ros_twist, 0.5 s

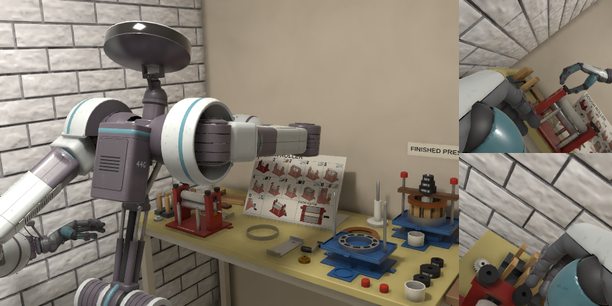R 569 257 180, 0 -1 -100, 18 98 -1, 30, tips 21 33 153, 34 84 155, 9 83 155. L 136 369 83, 46 -89 -5, -89 -46 -3, 60, tips 21 -18 153, 30 -98 155, 6 -98 154. Base. Camera -933 -864 675, 84 50 -20, 51 -86 -5

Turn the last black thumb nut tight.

right_twist: {linear: {x: -0.061, y: -0.021, z: 0.000}, angular: {x: 0.00, y: 0.00, z: 0.00}}
right_gripper: {position: 0.028}
right_thumb: {thumb_x: 0.001, thumb_y: 0.002, thumb_z: 0.000}
right_index: {index_x: 0.000, index_y: 0.000, index_z: 0.000}
right_middle: {middle_x: 0.000, middle_y: 0.000, middle_z: 0.000}
left_twist: {linear: {x: 0.000, y: 0.000, z: 0.000}, angular: {x: 0.00, y: 0.00, z: 0.00}}
left_gripper: {position: 0.060}
left_thumb: {thumb_x: 0.000, thumb_y: 0.000, thumb_z: 0.000}
left_index: {index_x: 0.000, index_y: 0.000, index_z: 0.000}
left_middle: {middle_x: 0.000, middle_y: 0.000, middle_z: 0.000}
cmd_vel: {linear: {x: 0.000, y: 0.000}, angular: {z: -0.001}}
